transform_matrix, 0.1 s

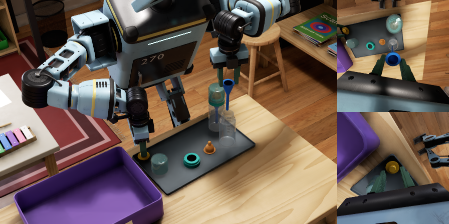R 410 -228 50, 1 1 -100, -96 29 0, 40. L 480 62 276, 0 0 -100, 24 97 0, 40. Base. Camera 1628 -624 1277, -71 29 -64, 42 91 -6
right matrix: -0.290 -0.957 0.007 0.410 -0.957 0.290 0.008 -0.228 -0.009 -0.004 -1.000 0.050; gripper: 0.040
left matrix: -0.971 0.240 0.005 0.480 0.240 0.971 0.001 0.062 -0.004 0.002 -1.000 0.276; gripper: 0.040
base: 0.000 0.000 0.000

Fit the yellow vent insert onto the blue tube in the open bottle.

right matrix: -0.289 -0.957 0.006 0.410 -0.957 0.289 0.009 -0.228 -0.010 -0.003 -1.000 0.048
left matrix: -0.971 0.240 0.005 0.480 0.240 0.971 -0.001 0.062 -0.005 0.001 -1.000 0.273; gripper: 0.037
